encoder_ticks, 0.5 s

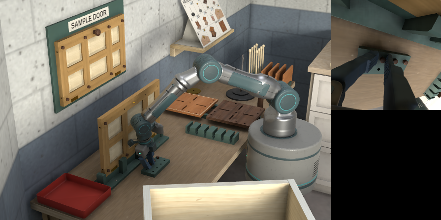R joints -41 59 75 -15 60 -127, 532 359 32, -1 -31 -95, -4 -95 31, 19. Torso joints 136. Base. Camera -474 2214 1310, 40 -81 -43, -90 -45 0
1583,2715,2902,1873,2729,599,19,136,0,0,2048

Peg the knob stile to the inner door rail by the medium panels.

1584,2720,2900,1872,2727,599,9,136,0,0,2048
